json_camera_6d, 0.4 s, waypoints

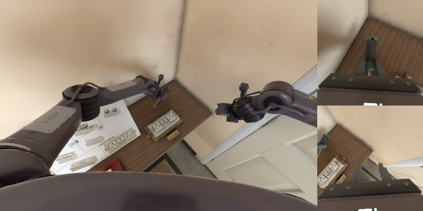R 301 29 633, 9 8 99, 99 14 -10, 50. L 22 -65 896, 27 9 96, 85 44 -28, 27. Base. Head 4 57. Camera 771, 0 -55 -84
{"right": {"position": [0.301, 0.029, 0.633], "rotation": [0.144, -0.987, 0.070, 0.985, 0.136, -0.103], "gripper": 0.050}, "left": {"position": [0.022, -0.065, 0.896], "rotation": [0.449, -0.893, -0.046, 0.851, 0.442, -0.283], "gripper": 0.027}, "base": [0.000, 0.000, 0.000], "head": [0.070, 0.987]}

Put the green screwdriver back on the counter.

{"right": {"position": [0.300, 0.029, 0.633], "rotation": [0.144, -0.987, 0.070, 0.985, 0.136, -0.102], "gripper": 0.050}, "left": {"position": [0.021, -0.063, 0.899], "rotation": [0.443, -0.895, -0.050, 0.853, 0.438, -0.282], "gripper": 0.000}, "base": [0.000, 0.000, 0.000], "head": [0.069, 0.987]}
